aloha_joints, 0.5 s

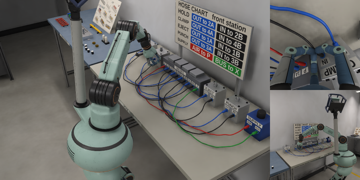R joints -44 51 68 -29 45 40, 529 436 40, 36 -3 -93, 86 39 32, 0, tips 0 -8 133, 11 2 133, -6 -1 133. Torso joints 291. Base. Camera -381 -1052 1004, 37 74 -56, 87 -48 -7
[-0.772, 0.888, 1.193, -0.508, 0.786, 0.691, 0.00, 0.000, -0.008, 0.133, 0.011, 0.002, 0.133, -0.006, -0.001, 0.133, 0.291, 0.000, 0.000, 0.000]

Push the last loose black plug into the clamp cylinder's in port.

[-0.782, 0.793, 1.289, -0.514, 0.795, 0.722, 0.48, 0.000, -0.042, 0.143, 0.037, 0.021, 0.143, -0.036, 0.021, 0.143, 0.291, 0.000, 0.000, 0.000]
